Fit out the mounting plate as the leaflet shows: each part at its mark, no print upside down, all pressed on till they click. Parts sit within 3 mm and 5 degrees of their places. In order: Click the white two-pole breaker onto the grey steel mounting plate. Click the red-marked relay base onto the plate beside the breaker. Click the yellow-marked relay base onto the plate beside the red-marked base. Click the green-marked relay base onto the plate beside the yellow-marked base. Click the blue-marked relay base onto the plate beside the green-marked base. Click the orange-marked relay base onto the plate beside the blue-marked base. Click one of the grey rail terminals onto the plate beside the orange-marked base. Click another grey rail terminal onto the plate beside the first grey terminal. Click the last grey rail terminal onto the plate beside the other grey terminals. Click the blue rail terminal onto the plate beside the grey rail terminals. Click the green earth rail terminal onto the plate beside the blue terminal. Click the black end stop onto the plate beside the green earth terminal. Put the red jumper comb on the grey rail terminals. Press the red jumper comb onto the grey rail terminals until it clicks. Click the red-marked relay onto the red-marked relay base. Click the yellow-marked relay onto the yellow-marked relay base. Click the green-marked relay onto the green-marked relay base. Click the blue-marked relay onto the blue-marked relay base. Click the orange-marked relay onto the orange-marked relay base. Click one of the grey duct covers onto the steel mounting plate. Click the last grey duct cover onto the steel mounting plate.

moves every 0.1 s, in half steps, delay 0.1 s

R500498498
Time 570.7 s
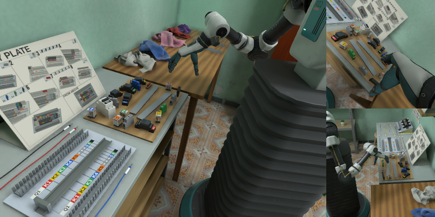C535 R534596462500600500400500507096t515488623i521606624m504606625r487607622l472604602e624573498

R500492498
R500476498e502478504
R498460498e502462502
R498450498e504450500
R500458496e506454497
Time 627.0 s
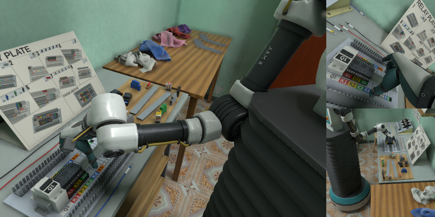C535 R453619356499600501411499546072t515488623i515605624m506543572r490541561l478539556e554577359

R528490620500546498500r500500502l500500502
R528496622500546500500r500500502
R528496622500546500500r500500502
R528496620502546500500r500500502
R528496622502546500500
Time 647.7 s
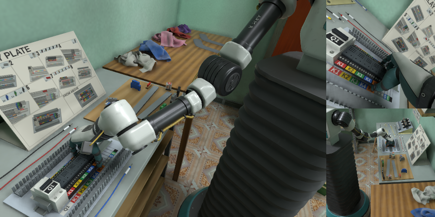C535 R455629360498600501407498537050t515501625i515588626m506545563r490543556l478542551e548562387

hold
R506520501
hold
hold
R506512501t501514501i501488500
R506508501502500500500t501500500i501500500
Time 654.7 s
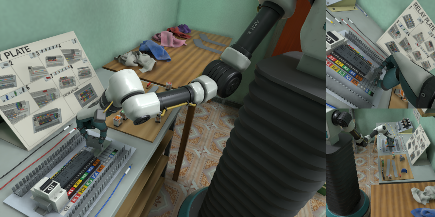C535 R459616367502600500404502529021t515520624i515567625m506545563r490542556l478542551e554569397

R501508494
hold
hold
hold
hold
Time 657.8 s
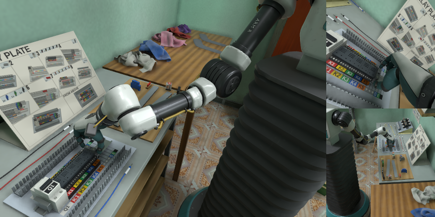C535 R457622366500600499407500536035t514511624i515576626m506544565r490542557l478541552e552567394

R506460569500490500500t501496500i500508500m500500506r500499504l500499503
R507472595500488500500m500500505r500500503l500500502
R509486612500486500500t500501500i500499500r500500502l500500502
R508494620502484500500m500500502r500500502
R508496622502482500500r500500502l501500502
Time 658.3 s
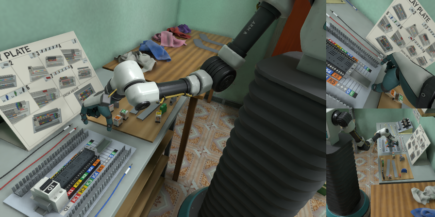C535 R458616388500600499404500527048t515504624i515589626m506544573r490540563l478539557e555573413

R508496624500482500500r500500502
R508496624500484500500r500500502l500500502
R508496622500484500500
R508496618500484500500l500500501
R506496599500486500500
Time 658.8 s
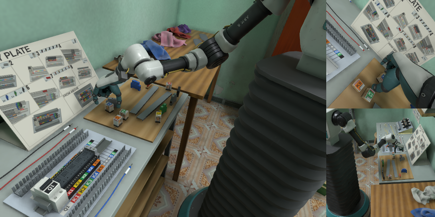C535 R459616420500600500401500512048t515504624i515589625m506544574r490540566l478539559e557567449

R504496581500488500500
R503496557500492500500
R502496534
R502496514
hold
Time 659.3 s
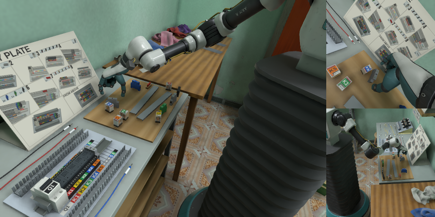C535 R460616436500600499400500504048t515504624i515589625m506544574r490540566l479539559e557553470

hold
hold
hold
R498508500502498500500t500506500i500494500
R498520500t500512500i500488500
R500528498t500512500i500488500
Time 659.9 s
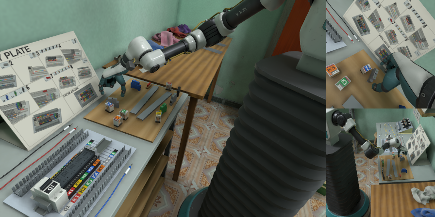C535 R460617437500600500400500503043t515507624i515585626m506544574r490540566l479539559e557553470

R500526498t500511500i500488500
R500520498500500500500t500509500i500488500
R502514498t500508500i500488500
R502506498i500497500
Rt501503499i501494498r500500499
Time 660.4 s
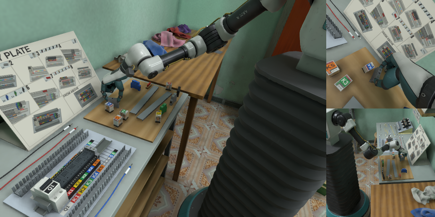C535 R460623436500600500400500503022t514521625i515570626m506544574r490540566l479539559e558558466

Rt502510497i502487496m500500497r500500497l500500498
Rt502515497i503482495l501500497
Rt501516497i502484496m500500497r500500497
Rt501517497i502483496m500500497r500500497l501501497
Rm500500497
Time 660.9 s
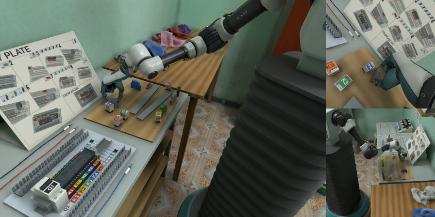C535 R460623437500600500400500503021t515521624i516568625m507544570r491540562l479539557e558558465

R502492498m500500497r500500497l500500498
R502482498m500500497r500500497l500500498
R500462498
R500442496m500500497r499501498l500501498
R500438482500502500500
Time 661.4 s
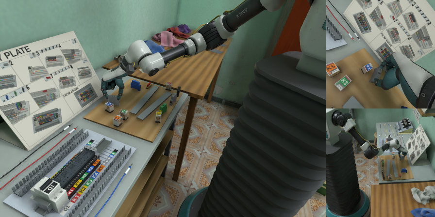C535 R460618437500600500400500504021t515521624i516568626m507544566r491540558l479540553e558556468

R500450464500506498500
R499468437500510500500m500501498r500501499l500501499
R500484411500512500500
R499494391500514500500
R499496375500518500500t502517496r500501499
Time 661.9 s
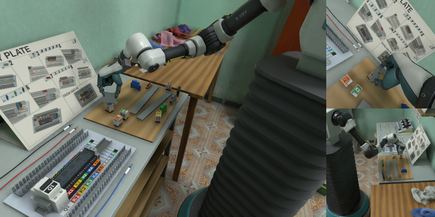C535 R460610422500600500401500511021t515521624i516568626m507545563r490541557l478541551e556559462

R499498371500520500500
R499498369500520500500
R499500371500518500500
R499502371500518500500
R500514383500516500500
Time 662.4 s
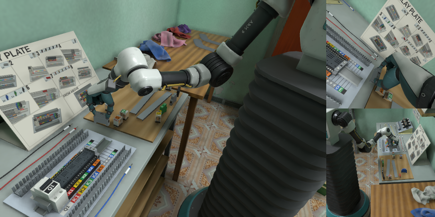C535 R459610390500600499404501527021t515521624i516569626m507545562r490542556l478541551e555573422

R500534399500514500500
R501544424498512502500
R502538450498508502500
R503522474
hold
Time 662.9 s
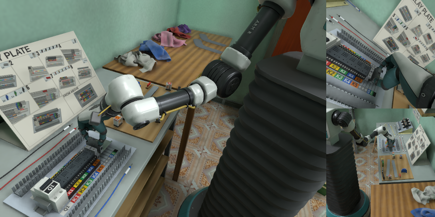C535 R459619369500600499407501537021t515521624i516569626m507545562r490542556l478541551e554569398

hold
hold
hold
R500502496500504500500t502519495i502480494r500501500
R499506492500508502500t502522495i502478493
R501510492
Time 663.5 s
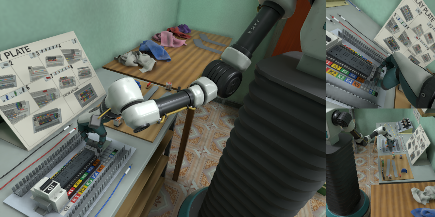C535 R459620368500600498408501538021t515521624i516568626m507545562r490542556l478541551e554569396

R502512496t502522494
R502514500i504478493
R502514500
R504520502
R504524502
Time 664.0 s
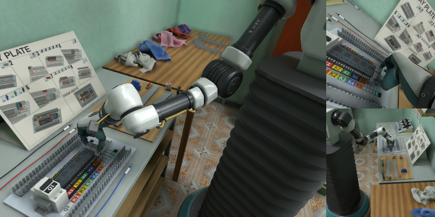C535 R458623367499600498408500540021t514521624i515568625m507545562r490543556l478541551e553568395

R504524502
hold
hold
R504516500t502517497i502484496
R504510500t501506499i501495499
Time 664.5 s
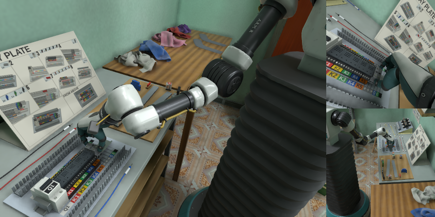C535 R458623367498600498408499540021t514520624i516567625m507545562r490543556l478541551e553568395

R504504500t500499500i500501500
R506500503t500497500i500503500
R509488511500504498500t500496500i500505500
R513474526500510498500t501485500i500521500m500499505r500499502l500499501
R520462553502516500500t501487500i500522500m500498507r500498506l500498505
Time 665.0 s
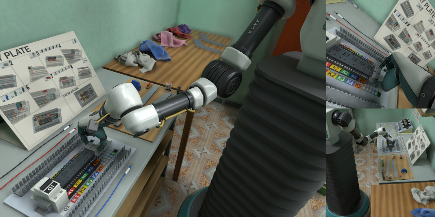C535 R459622369500600498409501542029t514515624i516572625m507545563r490543556l478541551e554568396

R527460578502524500500t501492500i500514500m500498508r500499504l500499504
R534474603500532500500i499503500m500500506r500499502
R538488619500538498500m500501504r500500502l500500502
R539496628502540498500m500501503
R539496628502540498500r500500502
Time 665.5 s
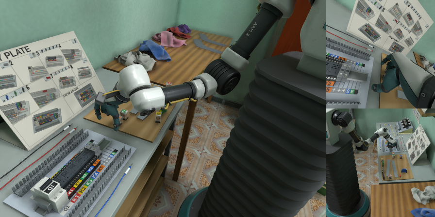C535 R466616393500600498423501564048t515504624i515589625m507544573r490541562l478540556e558574410

R541496628502540498500r500500502l501500502
R542496626500540498500
R541496628500542500500r500500502
R541496630502542498500l500500501
R541496628502540498500
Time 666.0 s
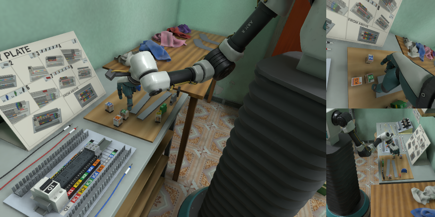C535 R476616426499600499451501587048t515504624i515589625m507544574r490541565l479540559e562573437

R538496623502540498500r500499501
R535496609502536498500
R530496590502530498500
R521496563500520500500
R512496538500512500500
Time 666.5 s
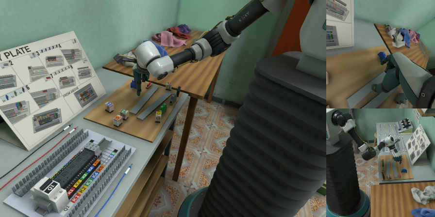C535 R485616454500600500479500598048t515504624i515589625m507544574r490540566l478540559e562561464

R506496515
hold
R500498498
hold
hold
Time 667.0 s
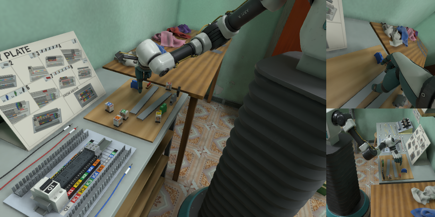C535 R486616457500600500483500598048t515504624i515589625m507544574r490540566l478540559e562556470

hold
hold
R500498498
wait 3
B502502497
B507507488
B514515475
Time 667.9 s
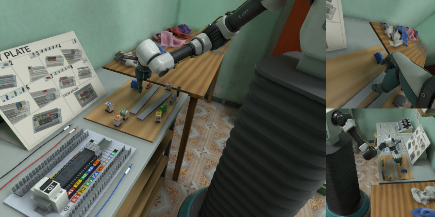C535 R486617458500600500483500599048t515504624i515589625m507544574r490540566l478540559e562556470

B521522462
B528529452
B534535442
B539538434
B543541428
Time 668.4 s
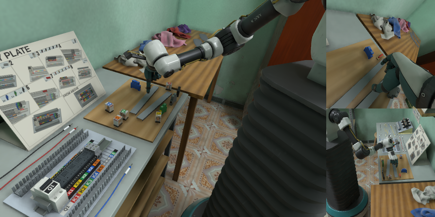C535 R498616459500600500501500600048t515504624i515589625m507544574r490540566l478540559e573557459

B544543425
B544543425
B543542426
B540539431
B536535439
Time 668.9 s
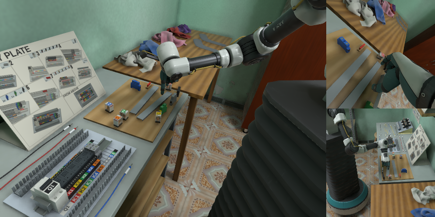C535 R517616458500600500529500596048t515504624i515589625m507544574r490540566l478540559e589556438

R500500502500502498500 B531531446
B524525457
R500498500500500500500 B517518470
R504496500 B510510482
hold
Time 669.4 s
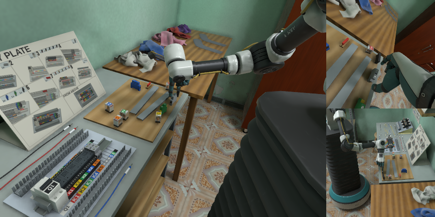C535 R527616455500600500544500590048t515504624i515589625m507544574r490540566l478540559e595557421

hold
hold
hold
hold
hold
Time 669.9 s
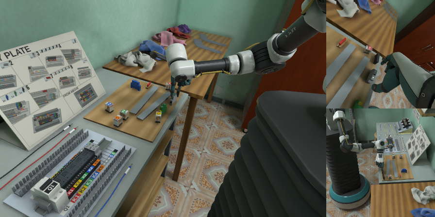C535 R528616456500600500545500589048t515504624i515589625m507544574r490540566l478540559e596556420

hold
hold
R496508502t500505500i500496500
R492516501t500513500i500487500
R492524499t500513500
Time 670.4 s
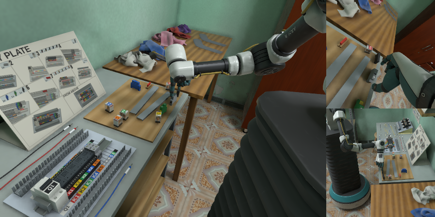C535 R527618456500600500545500589044t515507624i515586625m507544574r490540566l478540559e596557420

R496524498t500512500i500488500
R500520498t500509500i500488500
R500514498t500508500i500488500
R500506498t500505500i500499500
Rt501503499i502495498m500500499r500500499
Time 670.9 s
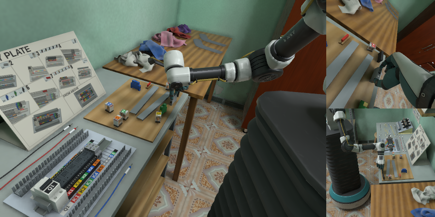C535 R527623456500600500545500589021t514521624i514570626m507544574r490540566l478540559e594561415

Rt501510498i502488497m500500497r500500497l500500498
Rt501514497i502482496l501500497
Ri502484496m500500497r500500497
Rt502517496i503483495m500500497r500500497l501501498
Rm500500497r500500497l500500498
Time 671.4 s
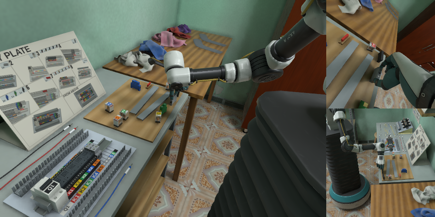C535 R527623456500600500545500589020t515521624i515569625m507544571r491540562l479540556e594562415

R498492496i502483496m500500497r500500497l500500498
R498480496
R493460491500494500500m500500497r500501497l500501498
R484440478500488500500
R469434458500478500500m500500497l500501498
